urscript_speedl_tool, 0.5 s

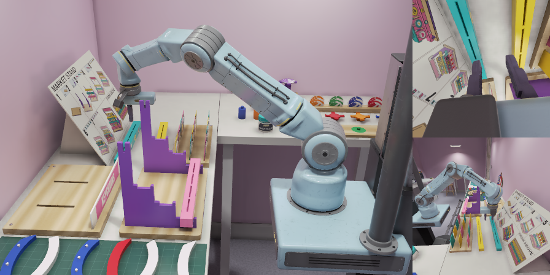R -242 569 1326, 1 100 0, 100 -1 -5, 36. Base. Camera 1498, 0 44 90, 100 0 0

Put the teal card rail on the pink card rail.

speedl(in_tool([0.039, -0.072, 0.088, 0.01, -0.01, 0.00]), a=5)
rq_move(128)
set_base([0.000, 0.000, 0.000])
